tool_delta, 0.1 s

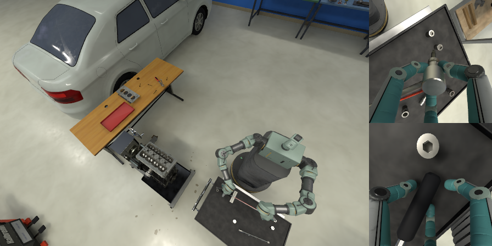R 257 1666 163, -4 100 -6, 59 7 81, 55, tips 0 -36 147, 31 18 147, -30 17 147. L 541 1486 -44, 39 89 -24, 72 -46 -52, 14, tips 0 23 145, 11 -5 146, -10 -4 146. Base. Camera 2515, -7 87 49, 100 9 0

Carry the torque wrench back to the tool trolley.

R500500500500500500499t500500500i499500500m500500500 L500501499498500500512t499465477i473524475m530523471 B500500500
